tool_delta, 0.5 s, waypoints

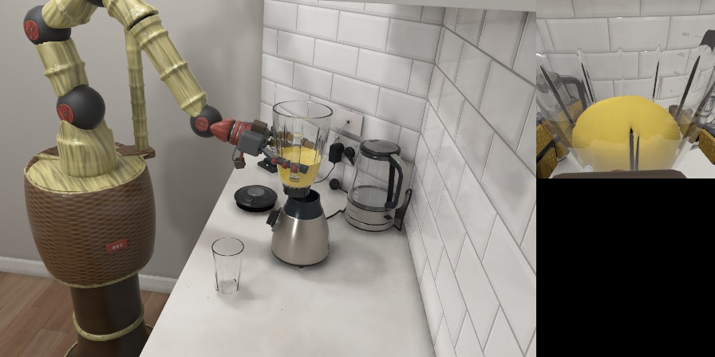R 121 457 1029, 95 26 -18, -19 -2 -98, 121. Camera 763, 2 45 89, 100 -4 0

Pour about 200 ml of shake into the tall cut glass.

R492605443486498487491
